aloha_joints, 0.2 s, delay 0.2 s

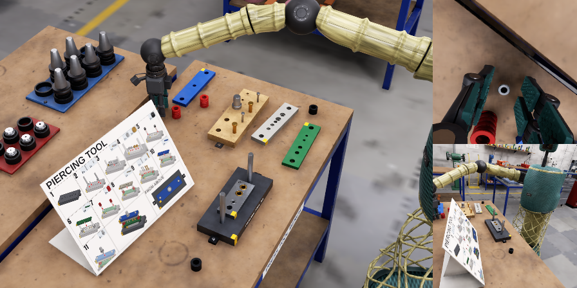R joints 104 19 35 42 -41 -71 10, 1020 -330 27, -1 0 -100, -4 -100 0, 39. Torso joints 619. Base. Camera 651 1275 1387, 8 -73 -68, -99 -10 0
[1.811, 0.327, 0.612, 0.740, -0.720, -1.233, 0.176, 0.35, 0.619, 0.000, 0.000, 0.000]

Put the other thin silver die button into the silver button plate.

[1.810, 0.326, 0.612, 0.737, -0.719, -1.235, 0.175, 0.00, 0.619, 0.000, 0.000, 0.000]
